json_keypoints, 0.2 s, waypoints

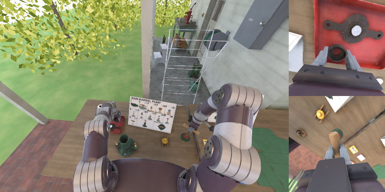R 395 -292 267, 0 0 -100, 84 -54 0, 23. L 553 332 41, 0 0 -100, 2 100 0, 55. Base. Camera 25 7 959, 69 6 -72, 9 -100 0
{"right": {"points": [394.7, -292.6, 386.6, 376.9, -280.8, 266.6, 412.7, -303.9, 266.6]}, "left": {"points": [552.6, 332.4, 160.7, 553.5, 369.7, 40.7, 552.1, 295.1, 40.7]}, "base": [0.0, 0.0, 0.000]}

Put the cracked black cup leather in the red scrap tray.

{"right": {"points": [394.5, -292.5, 388.5, 386.1, -286.9, 268.5, 403.0, -297.8, 268.5]}, "left": {"points": [551.9, 332.3, 142.5, 553.6, 364.7, 22.5, 552.2, 300.1, 22.4]}, "base": [0.1, 0.0, 0.000]}
